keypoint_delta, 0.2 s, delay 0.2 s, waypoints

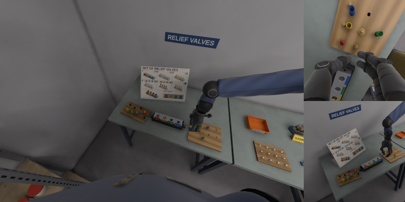R 292 754 387, 0 100 1, -6 1 -100, 14, tips 0 -19 176, 15 17 178, -15 17 178. Base. Camera 822, 0 77 64, 100 0 0

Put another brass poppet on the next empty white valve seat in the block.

R519501492501499504502499495t500500500i500500500m500500500 B500500500
